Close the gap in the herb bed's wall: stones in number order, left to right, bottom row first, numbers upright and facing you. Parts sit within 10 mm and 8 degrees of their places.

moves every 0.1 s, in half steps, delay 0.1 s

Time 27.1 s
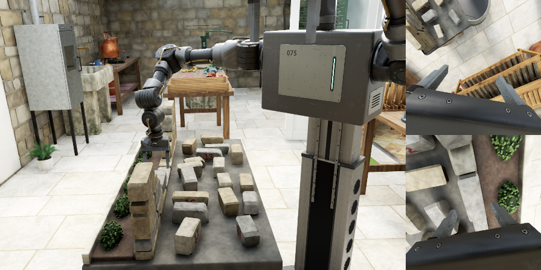C518 R447643575500600500400500500079e463536622 L535510419500600500572500431110e589456452

hold
B500500497
B500500488
B500500474
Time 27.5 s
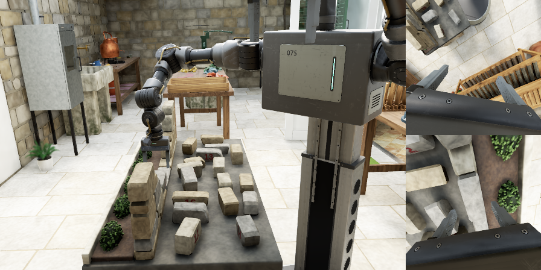C518 R447642575500600500400500500079e463536622 L535510419500600500572500431110e589456452

R500500504 L498500504 B500500461
B500500449
B500500440
R502500504 B500500432
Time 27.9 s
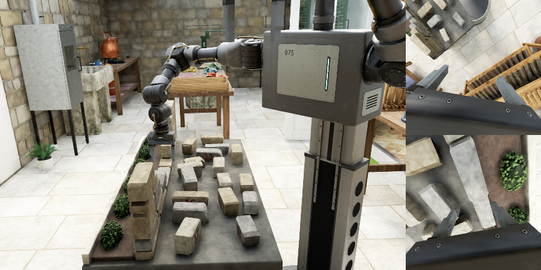C518 R453642596500600500401500513079e472536637 L519510430500600500562500422110e579456454

L500498502 B500500427
B500500424
B500500424
B500500427
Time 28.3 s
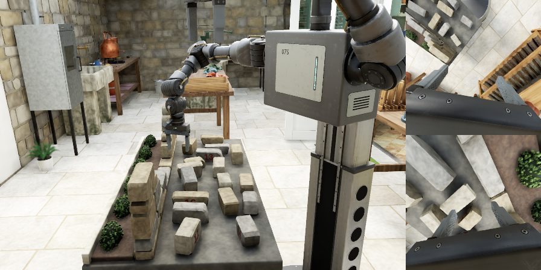C518 R468642628500600500406500535079e496536663 L496510451500600500544500410110e561456462

B500500431
B500500438
L502500496 B500500448
B500500459
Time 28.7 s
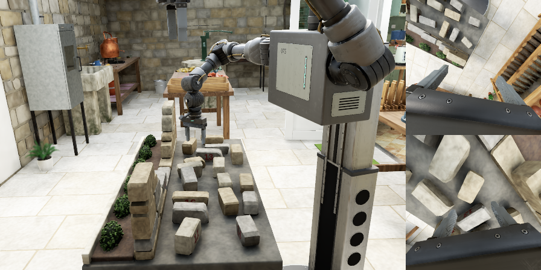C518 R488642653500600500415500553079e524536682 L481510475500600500525500403110e546456473

R498500496 B500500472
L500500494 B500500485
R496498496 L500502492
hold
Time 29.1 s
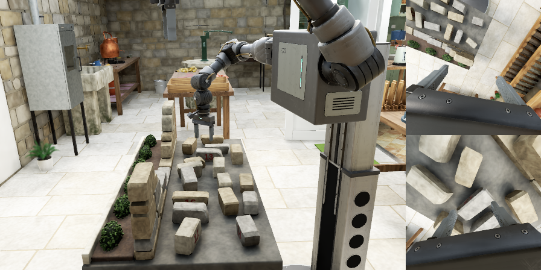C518 R497643661500600500419500559079e537536689 L476510484500600500518500402110e539456478

hold
hold
hold
R497502476500504500500
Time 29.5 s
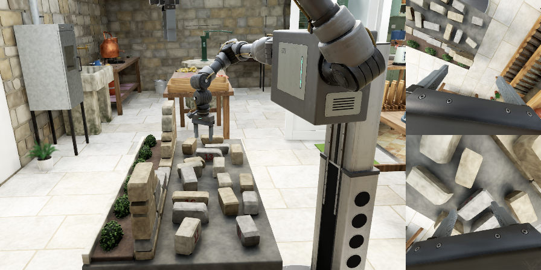C518 R496642661500600500419500559079e536536689 L476510483500600500518500402110e539456477

R493502444500508500500
R489502403500514500500
R486504375500522500500
R483504359500528500500
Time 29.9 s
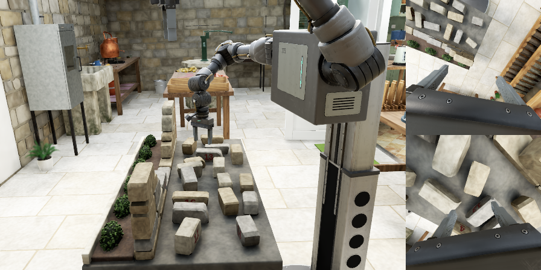C518 R495643647500600500424500565079e530538686 L476510483500600500518500402110e539456477

R483506355500530500500e394518420
R483506355500532500500e393520404
R484504353500534500500e397522393
R486504353498536500500e408524383
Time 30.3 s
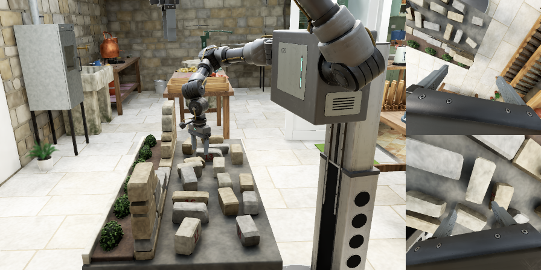C518 R491644618499600501439499580079e509542670 L476510483500600500518500402110e540456477

R483504355498538500500
R483506357500538500500
R483506357500538500500
R485504355500536500500
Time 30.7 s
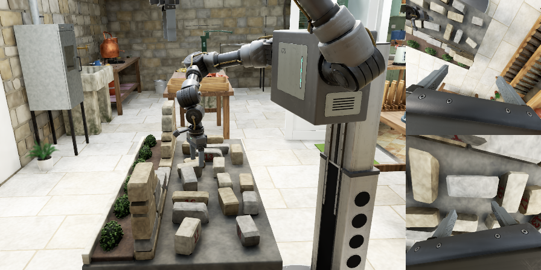C518 R488645588500600500462500593079e492547645 L476510483500600500518500402110e540456477

R483504355500536500500
R483504355500534500500
R485506357498532500500e485516363
R483510355498530500500e495514362
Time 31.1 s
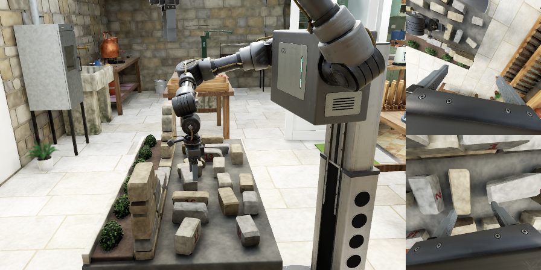C518 R485646558500600500486500599079e484552616 L476510483500600500518500402110e540456477

R483516361500526500500
R486526381500518502500
R491532405500512502500
R495532446
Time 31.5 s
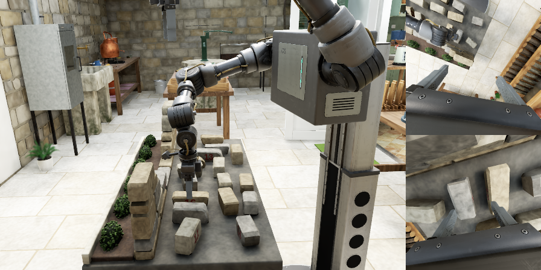C518 R482650533501600500502500600079e485556588 L476510483500600500518500402110e540456478

R497526478
R496516498
R498506502
hold
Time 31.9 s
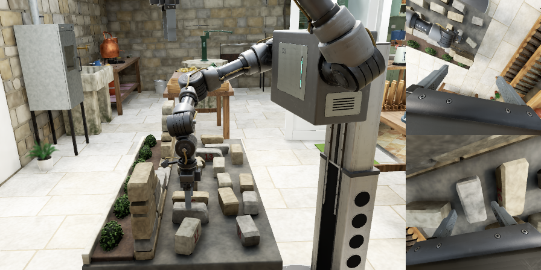C518 R481655526500600500504500600079e488559580 L476510483500600500518500402110e540456477

hold
hold
R500520500
R500540502
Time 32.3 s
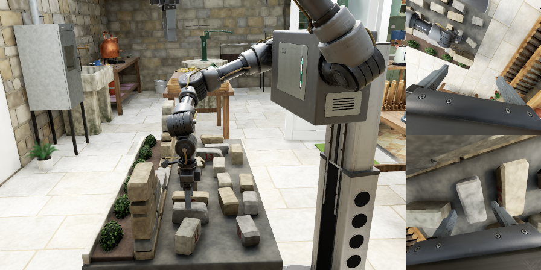C518 R481655526500600500504500600079e488559580 L476510483500600500518500402110e540456477

R502552500 L500500500
R502550498498502500500
R500550500
R500548502500500502465
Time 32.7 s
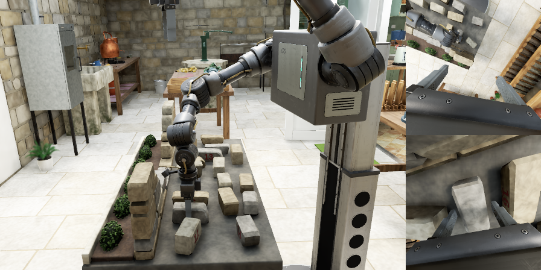C518 R481666526500600500505500600079e490565578 L476510483500600500518500402110e540456477

R500532500
R500516500
R500504500
hold
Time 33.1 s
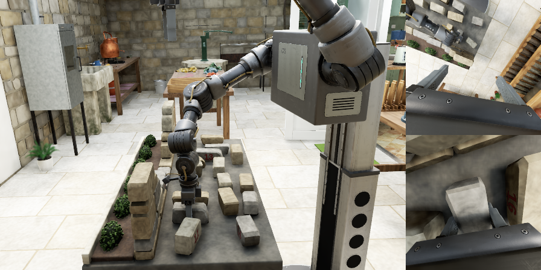C518 R481671526500600500504500600056e492569576 L476510483500600500518500402110e540456477

hold
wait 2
R500478502
R500450504
R495416514500502500500
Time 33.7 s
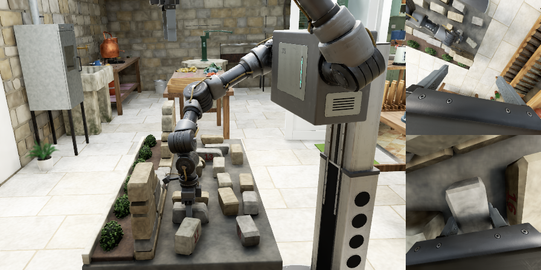C518 R482671526500600500504500600056e492569577 L476510483500600500518500402110e540456477

R497392528500506500500
R497398550500516500500e467442566
R496416568500526500500e470442579
R493438596500538500500e473442595
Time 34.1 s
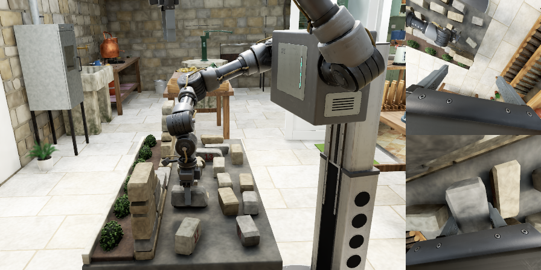C518 R481653532500600500510500600056e486559586 L476510483500600500518500402110e540456477

R490452616500546500500e482454613
R489468632500554498500e497476632
R491480640500560498500e511490639
R491490642500564500500e521492637
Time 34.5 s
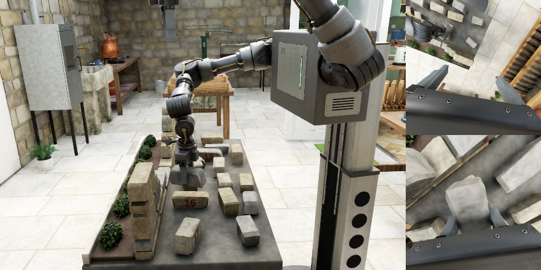C518 R479645554500600500540500592056e483551609 L476510483500600500518500402110e540455477

R491492642500568500500e531494634
R489494640500568500500e540492626
R485494637500566500500e546488617
R475494635502562500500e549486605
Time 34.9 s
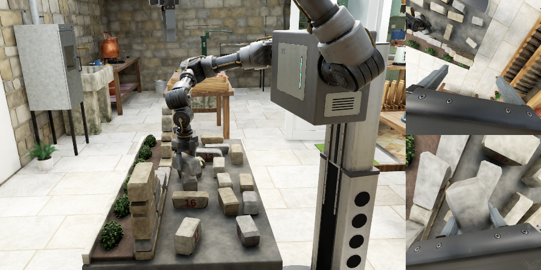C518 R477644579500600500573500568056e489551637 L476510483500600500518500402110e540456477

R462492622502558500500e544486582
R443492599502552500500e527488549
R426494572500546500500e507494514
R406504539500540502500e485502477
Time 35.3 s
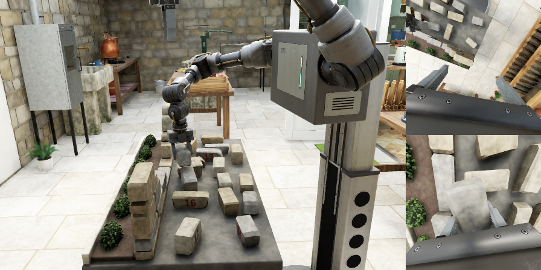C518 R469645608501600500597499526056e497549654 L476510483500600500518500402110e540456477

R399516515502536502500e469512444
R418536498502524502500e469530434
R448548495502512502500e479540443
R478544499e488530463
